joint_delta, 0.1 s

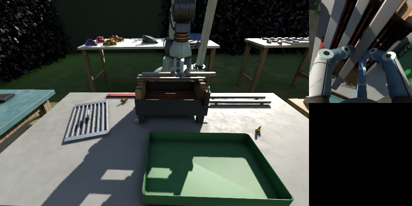R joints 10 -2 114 2 64 -3, 329 -57 204, -14 2 -99, 98 -14 -14, 11, tips 0 -21 146, 6 8 141, -6 8 141. Torso joints 163. Base. Camera 996 -228 451, -86 8 -50, 10 99 -2

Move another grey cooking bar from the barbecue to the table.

R422489487496527580489t500526486i483486486m517486486
